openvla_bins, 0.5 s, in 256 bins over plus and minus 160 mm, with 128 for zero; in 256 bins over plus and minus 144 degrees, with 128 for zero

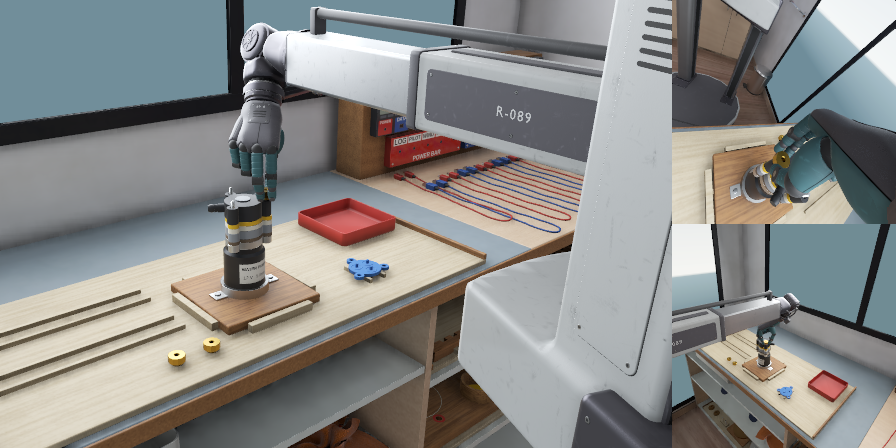R -108 -55 1105, -2 92 39, -7 38 -92, 16, tips 16 32 121, 24 62 123, 6 64 123, -8 29 64, -17 31 57. Base. Camera 572, 3 -92 -38

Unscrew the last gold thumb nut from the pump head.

128 130 127 127 170 146 54 130 118 131 129 133 129 128 135 130 128 128 128 128 128 128 128 128 128
